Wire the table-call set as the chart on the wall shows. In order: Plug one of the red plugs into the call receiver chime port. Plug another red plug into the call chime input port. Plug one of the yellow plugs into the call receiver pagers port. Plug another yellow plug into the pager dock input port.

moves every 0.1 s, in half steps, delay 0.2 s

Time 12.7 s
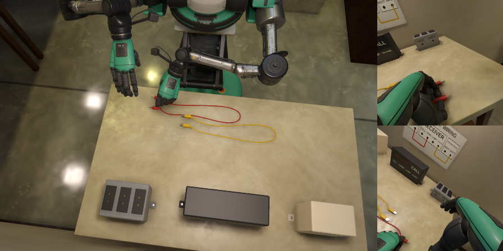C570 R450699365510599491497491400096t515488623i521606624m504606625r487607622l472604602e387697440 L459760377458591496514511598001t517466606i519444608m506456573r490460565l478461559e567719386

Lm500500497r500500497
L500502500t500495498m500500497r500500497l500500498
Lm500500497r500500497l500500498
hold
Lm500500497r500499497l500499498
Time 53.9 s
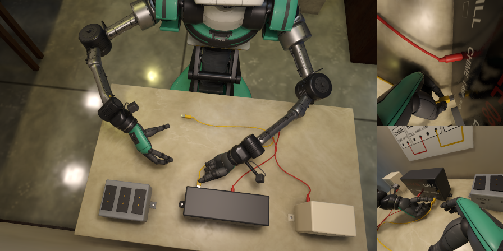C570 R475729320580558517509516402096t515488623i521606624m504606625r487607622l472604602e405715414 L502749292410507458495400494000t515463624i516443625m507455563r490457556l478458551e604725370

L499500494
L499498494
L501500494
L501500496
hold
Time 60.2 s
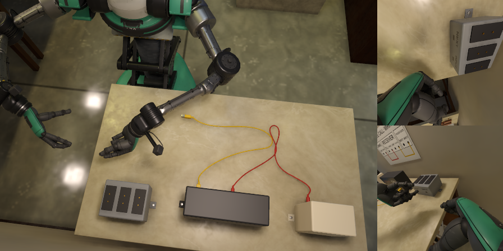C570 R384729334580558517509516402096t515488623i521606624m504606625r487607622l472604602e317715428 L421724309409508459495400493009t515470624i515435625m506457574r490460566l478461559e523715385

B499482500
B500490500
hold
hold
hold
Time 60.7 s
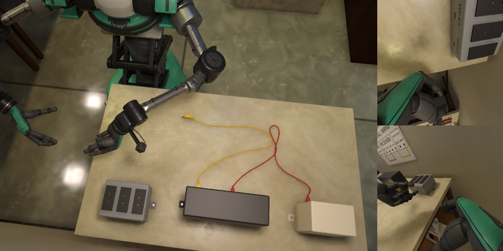C570 R373729335580558516509516402096t515488623i521606624m504606625r487607622l472604602e305715430 L410724311409508459495400493009t515470624i515435625m506457574r490460566l478461559e510715387

hold
hold
hold
hold
L511500504496504497500t501502500i500499500
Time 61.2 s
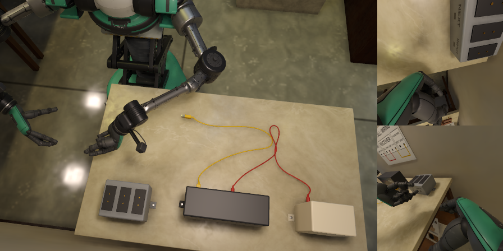C570 R374729335580558517509516402096t515488623i521606624m504606625r487607622l472604602e305715430 L410724310409508459495400493009t515470624i515435625m506457574r490460566l478461559e510715386

L524502511491508494500
L547506521482518486500t500501500
L568508529473526481500
L585510537466532475500
L592512540463534472500
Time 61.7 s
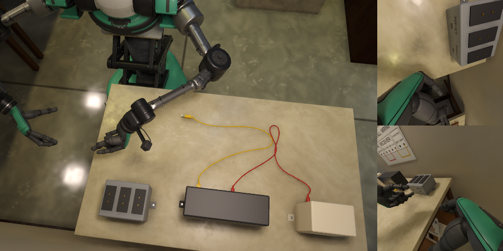C570 R374729335580558517509516402096t515488623i521606624m504606625r487607622l472604602e305715430 L418725314406511467487401504012t515472624i515434625m506457574r490460566l478461559e515716389

L594512542463536472500
L593512544463538470500
L594510542463538470500e561482567
L594510542463536472500
L593510544463536472500
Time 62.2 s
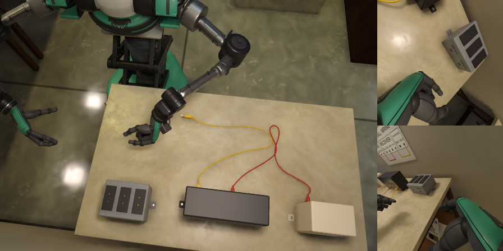C570 R374729335580558517509516402096t515488623i521606624m504606625r487607622l472604602e305715430 L443729326404528492471415544011t515472624i515434625m506457574r490460566l478461559e533715404

L593512544463538470500
L594510542463538470500
L593510544463538472500
L593510546463538472500
L591510546463536470500
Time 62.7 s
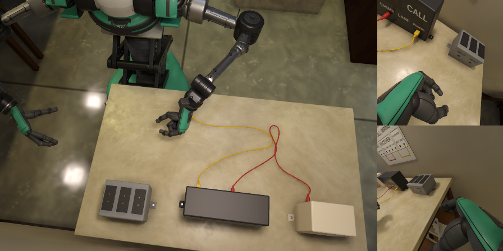C570 R374729335580558517509516402096t515488623i521606624m504606625r487607622l472604602e305715430 L469733338415552509474445579011t515472624i515434625m506457574r490460566l478461559e547709425

L591510546463536470500
L591512546463538472500e508466587
L583516544464536473500e502478576
L572522538468532476500e498484563
L552528528475526481500
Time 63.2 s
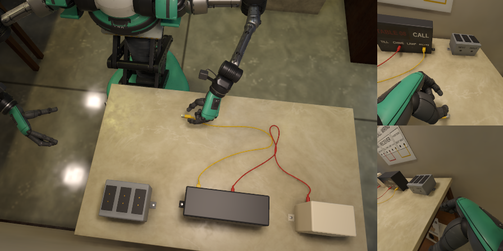C570 R374729335580558517509516402096t515488623i521606624m504606625r487607622l472604602e305715430 L494737351436576511495482598011t515472624i515434625m506457574r490460566l478461559e552699448

L529536518482518486500
L513532507489512492500
L504522501495506495500
L500510500
hold
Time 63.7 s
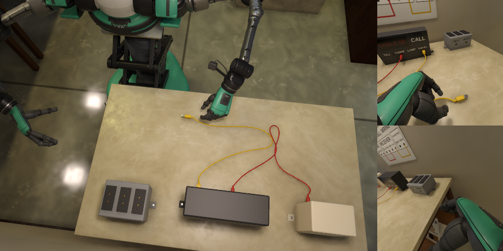C570 R374729335580558517509516402096t515488623i521606624m504606625r487607622l472604602e305715430 L505746356448585507512500599011t515472624i515434625m506457574r490460566l478461559e551697459

hold
hold
L485504501
L469508502
L451512501500502500500
L443518501
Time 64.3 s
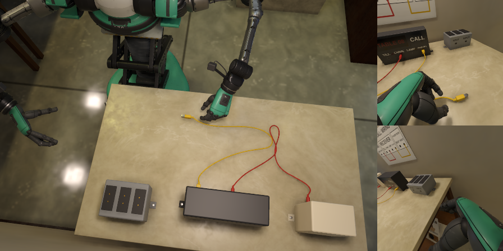C570 R374729335580558517509516402096t515488623i521606624m504606625r487607622l472604602e305715430 L504747356449586506512500599011t515472624i515434625m506457574r490460566l478461559e551697459

L453524501
L471524503
L487520502
L496514501
hold
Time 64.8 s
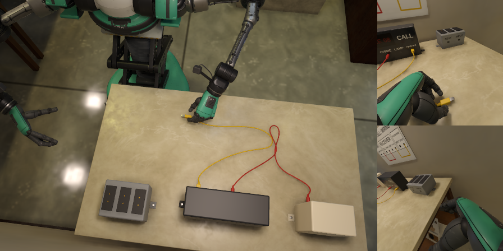C570 R374729335580558517509516402096t515488623i521606624m504606625r487607622l472604602e305715430 L492752356449586507513500599011t515472624i515434625m506457574r490460566l478461559e552697455

hold
hold
L502502500
L502506498
L502508498
L502508500
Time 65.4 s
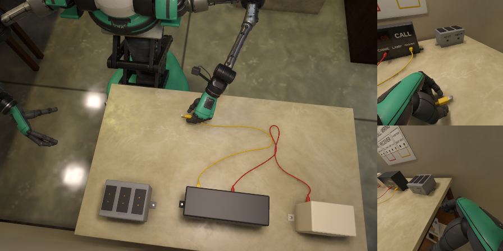C570 R374729335580558517509516402096t515488623i521606624m504606625r487607622l472604602e305715430 L491754356449586507513500599011t515472624i515434625m506457574r490460566l478461559e552697454

L502508500
L500508500
L500500500
hold
Li500501500
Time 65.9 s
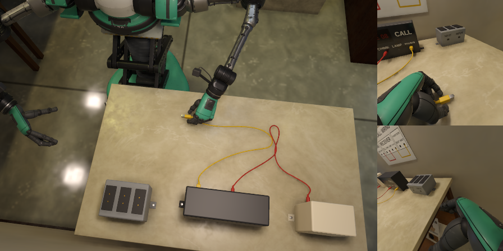C570 R374729335580558516509516402096t515488623i521606624m504606625r487607622l472604602e305715430 L492756356449586507513500599012t516472624i515434625m506457574r490460566l478461559e552698454

Lt499500500
hold
hold
L498498502
hold
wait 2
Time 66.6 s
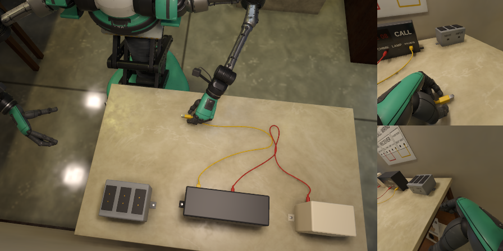C570 R374729335580558517509516402096t515488623i521606624m504606625r487607622l472604602e305715430 L492756356449586507513500599011t515472624i516434625m506457574r490460566l478461559e552697454

Lt500495500i500505500
hold
Li500505500
Lt500496500i500505500
Lt500496500i500505500
Lt500496500i501506500
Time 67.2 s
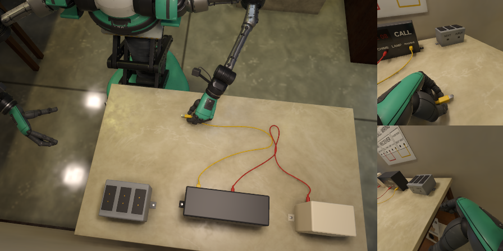C570 R374729335580558517509516402096t515488623i521606624m504606625r487607622l472604602e305715430 L492756356449586507513500599004t515467624i516440626m506457574r490460566l478461559e552697454

Lt501496499i501506498
Lt502486495i503515494m500500497r500500498l501499498
Lt503476490i505523489r500500497
Lt503473488i505525488m500500497r500500497l501499497
Li505525488m500500497r500500497
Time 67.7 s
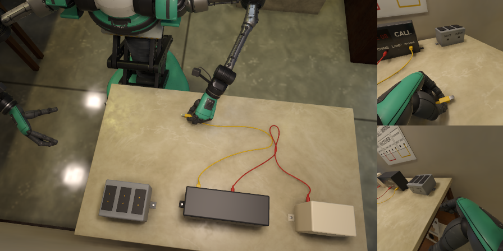C570 R374729335580558517509516402096t515488623i521606624m504606625r487607622l472604602e305715430 L492755356449586507513500599000t515465624i516444625m506457573r490460565l479461558e552697454

Li505526488m500500497r500500497l500500498
Lm500500497r500500497l500500498
Lm500500497r500500497l500500498
hold
L500494500t503475490i505527487m500500497r500499497l500499498
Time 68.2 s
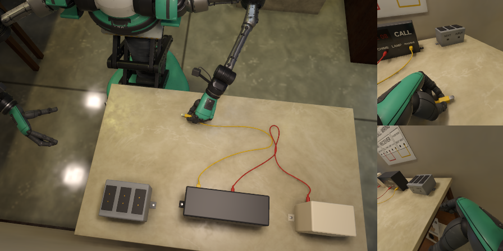C570 R374729335580558517509516402096t515488623i521606624m504606625r487607622l472604602e305715430 L492756356449586507513500599000t515464624i516443626m507456568r490460560l479460555e552697454

L500486500502498502500
L496474497507492505500m500500497l500499498
L490462490514486511500
L476458479521478516500t504474489i505526487m500499498r500499499l500499499
L460458464530470524500
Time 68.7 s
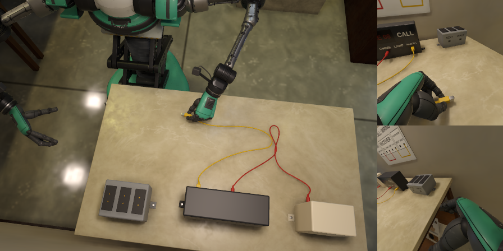C570 R374729335580558517509516402096t515488623i521606624m504606625r487607622l472604602e305715430 L491751356446584508509496600000t514464624i516444626m507456564r490459557l478459552e552697454

L448464453535464529500
L441472448539462532500r499498499
L435478447541460532500
L433482444541458532500
L435488447541456532500
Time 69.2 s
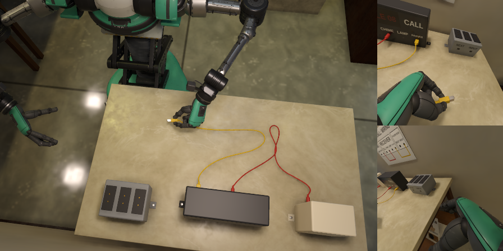C570 R374729335580558517509516402096t515488623i521606624m504606625r487607622l472604602e305715430 L478741345424564512484465592000t515464624i516444626m507455563r490457556l478458551e551703440

L435496447541456532500
L435502449540458534500
L433508448540458534500e463524436
L433512448541458532500e461520439
L432516450541458532500e456524441
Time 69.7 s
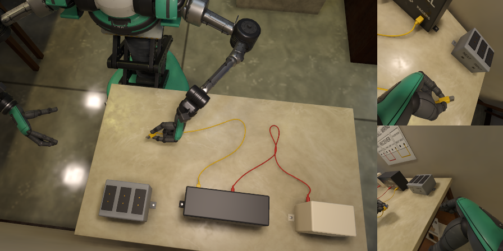C570 R374729335580558517509516402096t515488623i521606624m504606625r487607622l472604602e305715430 L459739330407536498470426561000t515464624i516444626m507455563r489457555l478458551e544714419

L434526451541458532500e455524447
L436530449541458532500
L444528453535462529500
L457530457528470522500
L474524464519478516500
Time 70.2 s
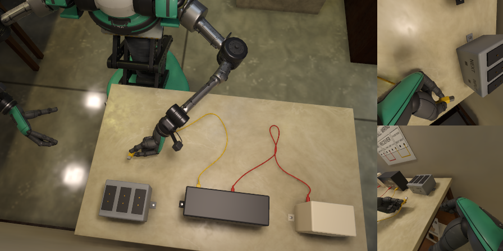C570 R374729335580558517509516402096t515488623i521606624m504606625r487607622l472604602e305715430 L441744314405513470481403517000t515464624i516444626m507455563r489457555l478458551e532720404

L488516475512486510500t505474489
L498508487
L501502496
hold
hold
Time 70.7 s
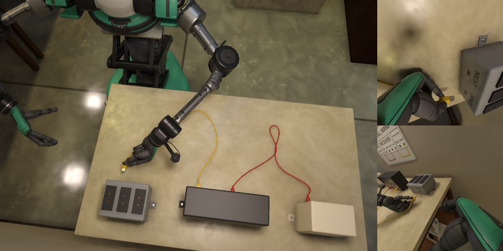C570 R374729335580558517509516402096t515488623i521606624m504606625r487607622l472604602e305715430 L436749307409508459491400502000t515464624i516444626m507455563r489457555l478458551e524724398

L498500491506500501500
L494500480510500502500
L491500474512500502500
L491500472512500502500
L494500478508500502500
L496500487
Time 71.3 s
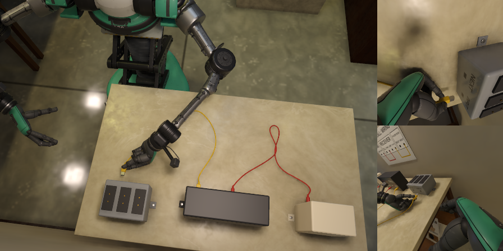C570 R374729335580558517509516402096t515488623i521606624m504606625r487607622l472604602e305715430 L435749303409509459492400496000t515464624i516444626m507455563r489457555l478458551e520724394

L499498494
hold
hold
hold
L500498498
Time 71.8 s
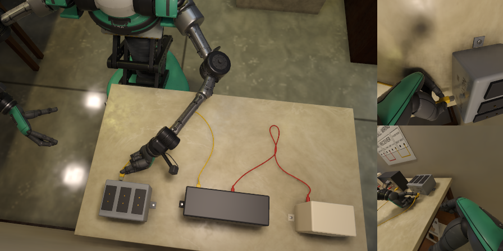C570 R374729335580558517509516402096t515488623i521606624m504606625r487607622l472604602e305715430 L434749300409510460492401492000t515464624i516444626m507455563r489457555l478458551e516724392

L499498494500500502500
L500498492500502502500
L500500492
L500498492
L499498494
L501498496
